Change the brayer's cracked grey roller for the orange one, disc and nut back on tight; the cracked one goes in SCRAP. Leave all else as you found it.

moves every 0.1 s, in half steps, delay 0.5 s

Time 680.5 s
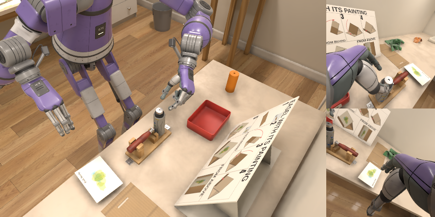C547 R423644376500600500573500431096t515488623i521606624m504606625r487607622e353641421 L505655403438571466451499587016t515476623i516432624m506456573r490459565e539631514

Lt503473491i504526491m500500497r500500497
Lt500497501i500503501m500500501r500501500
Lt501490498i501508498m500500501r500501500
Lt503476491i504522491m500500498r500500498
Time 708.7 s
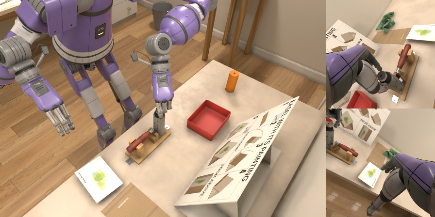C547 R422644376500600500573500431096t515488623i521606624m504606625r487607622e353641421 L499660400501600501489499599023t515479624i515427626m506456574r490460566e540593483

L500500500500556500500t500497500i500505500
L497500500500538500500t500496500i499500500
L499500502500522500500i500499500
Lt500496500
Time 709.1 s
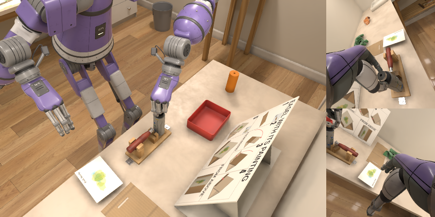C547 R422644376500600500573500431096t515488623i521606624m504606625r487607622e353641421 L499660400500600500544499590017t515476624i515432625m506456574r490460566e541590485

L500500500i501507499
L498500499500500500500t501493498i502512497m500500497r500500498
Lt501489497i502516496r500500497
L500500500500496500500t501488496i501513496m500500497
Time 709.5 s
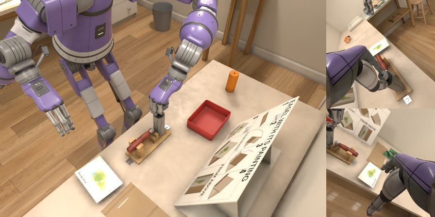C547 R422644376500600500573500431096t515488623i521606624m504606625r487607622e353641421 L499660400500600500574500567012t515472624i515434626m506456574r490460566e539598483

L502500501500482500500t501487496i501513496m500500497r500500497
L503500500500466500500m500500497r500500497e508472512
L503500500500448500500m500500497
L500500500500438500500t502488497m500500497r500500497e503434505
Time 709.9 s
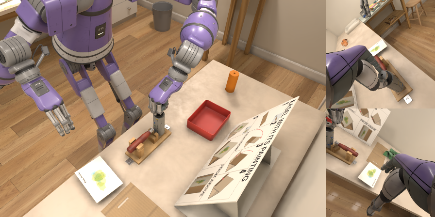C547 R422644376500600500573500431096t515488623i521606624m504606625r487607622e353641421 L499660400500600500577500564010t515470624i516436625m506456572r490460565e539599483

L497500503500434500500e500454500
L497502503500432500500m500500497r500499497e503502505
L500500500500430500500e505542507
L501500498500424500500t503488497i502512497m500500497r500499498
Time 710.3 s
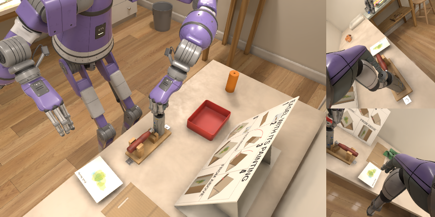C547 R423644376500600500573500431096t515488623i521606624m504606625r487607622e353641421 L499660400500600500568500573009t514470624i515436625m506456569r490460561e540596484

L501500498500412500500
L500500497498400499500
L500500497498394499500t503487496m500499499r500499499e461522441
L500500497500396500500
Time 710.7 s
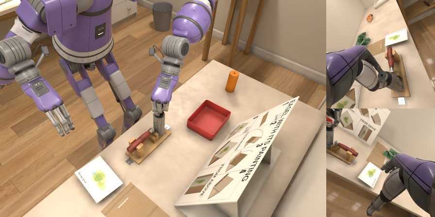C547 R422644376500600500573500431096t515488623i521606624m504606625r487607622e353641421 L499660400501600501522499598009t514470624i515437625m506456566r490459558e541591486

L500500497500398500500e442516429
L498502499500394500500e433510427
L497500500501394498500
L497500500503396500500
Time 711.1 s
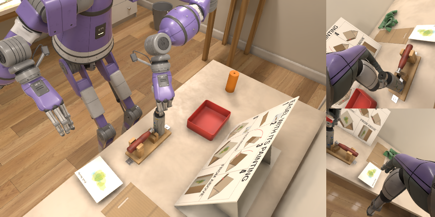C547 R423644376500600500573500431096t515488623i521606624m504606625r487607622e353641421 L499660400500600500467500595009t514471624i515437625m506456563r490458556e538596481

L497502500503396500500e426528448
L497502500503398500500e429502450
L497502500503396500500t505488497r500499500e430478453
L497500500500404500500t503492498i501508498e436472461
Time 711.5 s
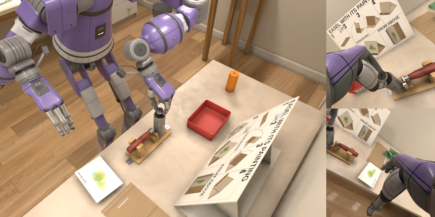C547 R423644376500600500573500431096t515488623i521606624m504606625r487607622e353641421 L499660400500600499412500547010t513470624i515437626m506455563r490457556e527599467

L497500500500428500500t500498500i500502500r500501500e453480475
L500500500502456501500t499501500i500499500r500501500
L500500500502486501500t500501500i500499500
L499500502500510503500t501502500i500498500e506490500
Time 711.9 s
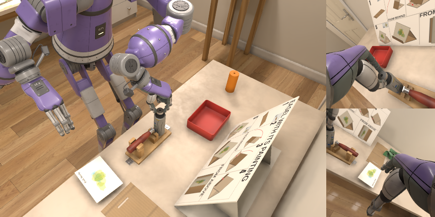C547 R422644376500600500573500431096t515488623i521606624m504606625r487607622e353641421 L499660400500600500407500464009t513470624i515436626m506455563r490457556e509601454

L499502502502534501500t501502500i500498500
L500500500500556500500t501507500i500493500m500500502r500501502e535496517
L500502500500582500500t501507500m500501507r500501505e555508531
L500500500500600500500t501505500i500495499m500502507r500502508e565510537
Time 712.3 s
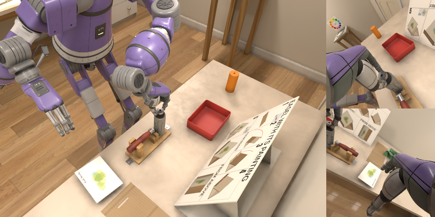C547 R422644376500600500573500431096t515488623i521606624m504606625r487607622e353641421 L499660400501600500430501428011t513471624i515435626m506455563r490458556e503599450

L500500500502606501500m500501508e572510548
L499500502502606501500m500500505r500501505
L499500502499608502500m500500504r500500503
L499500502499606502500
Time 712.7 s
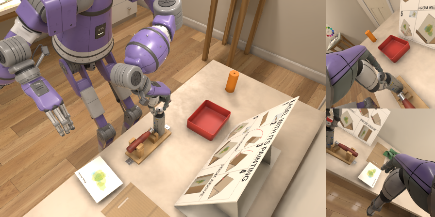C547 R422644376500600500573500431096t515488623i521606624m504606625r487607622e353641421 L499660400500600500413500451018t514476624i515430626m506455564r490458557e509598454

L500500500502606501500
L500500500502606501500
L500500500500608500500
L502502501499606502500e542484565
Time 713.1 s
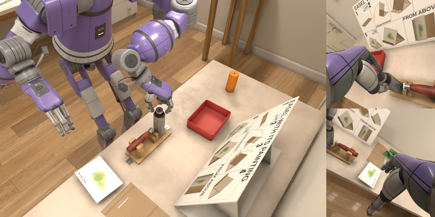C547 R422644376500600500573500431096t515488623i521606624m504606625r487607622e353641421 L499660400500600501401500517022t514479624i515427625m506457572r490460564e521599461

L502502501500596503500
L502500501502590501500
L500502500502580501500t501495500i500504500e505470510
L503498497500572503500
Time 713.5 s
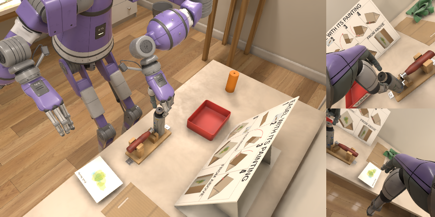C547 R422644376500600500573500431096t515488623i521606624m504606625r487607622e353641421 L499660400500600501442500581023t514480624i515427625m506457574r490460566e534595475

L502498494500566503500
L501500496500564500500t500497500i500504500
L500500500500562500500t500497500
L499500502499550502500i500504500
